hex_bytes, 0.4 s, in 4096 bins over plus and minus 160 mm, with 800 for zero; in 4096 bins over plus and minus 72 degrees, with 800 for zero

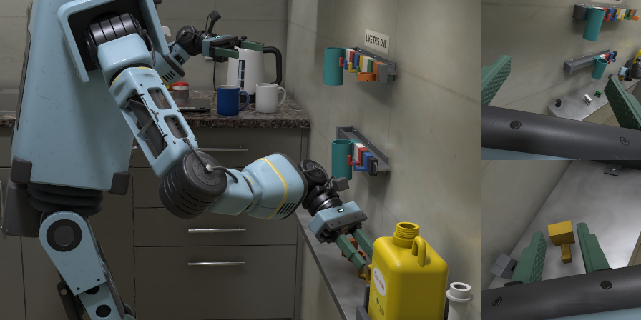R 258 530 1269, 54 57 -62, -75 0 -66, 37. L 23 203 1989, 81 7 -59, -59 9 -80, 110. Base. Camera 572, 0 25 97, 100 -2 0

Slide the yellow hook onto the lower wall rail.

800800845800800800A9B800800800800800800000800800800
